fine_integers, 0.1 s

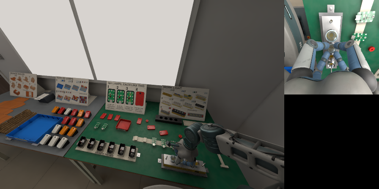R 303 -15 84, 0 0 -100, 69 -73 0, 26, tips 0 -23 157, 22 0 158, 0 22 157, -22 0 158. Base. Camera 27 176 711, 81 13 -57, 15 -99 0
30284,-1471,8365,29174,11645,57,2561,0,-2298,15713,2242,0,15805,0,2163,15711,-2189,0,15778,0,0,0

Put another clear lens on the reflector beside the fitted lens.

30281,-1472,8813,29173,11645,51,3592,0,-2999,15708,2994,0,15752,0,2910,15705,-2990,0,15724,-5,6,0
